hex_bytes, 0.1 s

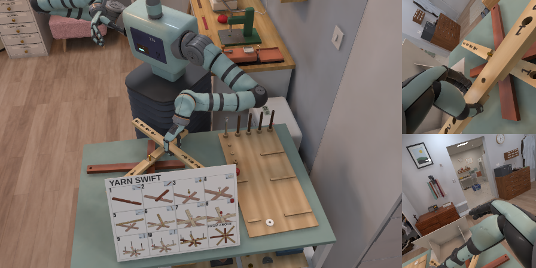R -321 687 1158, 74 42 -52, -56 -4 -83, 81, tips 13 -10 103, 18 89 104, 3 90 105. L -109 1075 961, 16 97 -15, 72 -1 70, 26, tips 13 -20 104, 19 -58 105, 4 -58 105. Base. Camera 1185, 0 72 70, 100 1 0

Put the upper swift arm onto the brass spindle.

8008047FB80080080000080080080080080080080080080088471D7F77EA81A7B5DD1800800800800800800800800800800800800
